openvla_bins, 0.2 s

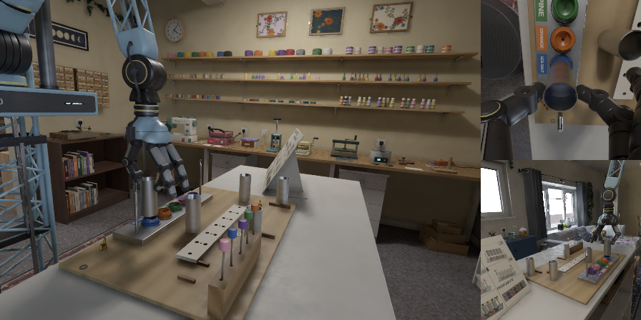R -247 59 693, -5 98 20, 93 12 -34, 37, tips 0 -32 176, 30 95 176, 0 29 178, -30 96 176. Base. Camera 369, 5 -98 -21

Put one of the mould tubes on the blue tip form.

128 128 128 128 128 128 38 128 128 128 128 128 128 128 128 128 128 128 128 128 128 128
